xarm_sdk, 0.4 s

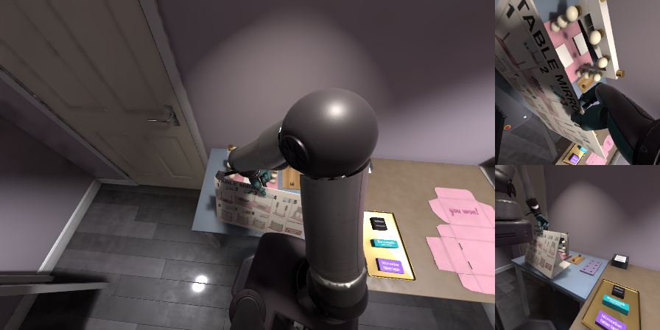R 302 227 277, -31 -57 -76, 84 22 -50, 0, tips 15 41 124, 21 54 125, 5 52 124, -10 43 56, -22 42 51. Base. Camera 6 181 945, 49 19 -85, 36 -93 0
arm.set_servo_cartesian([301.8, 226.8, 277.3, -146.7, 24.0, 120.0])
arm.set_gripper_position(0)
arm.move_thumb(14.7, 41.2, 124.4)
arm.move_index(20.6, 54.4, 125.1)
arm.move_middle(5.4, 51.5, 124.3)
arm.move_ring(-10.0, 42.6, 56.0)
arm.move_little(-21.7, 41.5, 50.6)
base.move(0.0, 0.0, 0.0)

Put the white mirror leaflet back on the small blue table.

arm.set_servo_cartesian([299.1, 230.3, 269.2, -146.7, 24.0, 124.8])
arm.set_gripper_position(3)
arm.move_thumb(13.0, 74.0, 107.5)
arm.move_index(19.8, 38.8, 117.9)
arm.move_middle(4.9, 38.6, 117.3)
arm.move_ring(-10.5, 42.1, 56.6)
arm.move_little(-21.4, 41.6, 50.6)
base.move(0.1, 0.1, 0.0)
